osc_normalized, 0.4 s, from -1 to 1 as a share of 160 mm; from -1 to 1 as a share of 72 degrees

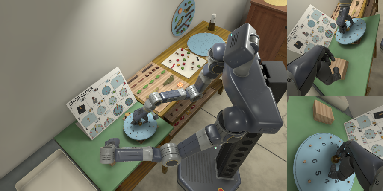R 524 -29 46, -1 -1 -100, 95 32 -1, 19, tips 17 23 107, 17 70 107, 7 44 74, -10 40 65, -22 39 59. L 616 220 157, 0 0 -100, -14 99 0, 9, tips 17 -30 106, 18 -64 108, 7 -44 74, -10 -40 66, -21 -39 60. Base. Camera 353 738 1296, 11 -62 -77, -99 -9 -7

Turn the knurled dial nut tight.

[0.011, 0.015, -0.003, 0.005, 0.000, 0.643, 0.60, 0.000, 0.000, 0.000, 0.000, 0.000, 0.000, 0.000, 0.000, 0.000, 0.000, 0.007, -0.003, 0.000, 0.000, 0.000, 0.001, -0.003, 0.000, 0.000, 0.000, 0.000, 0.81, 0.000, 0.000, 0.000, 0.000, 0.000, 0.000, 0.000, 0.000, 0.000, 0.000, 0.000, 0.000, 0.000, 0.000, 0.000, 0.000, 0.000, 0.000]
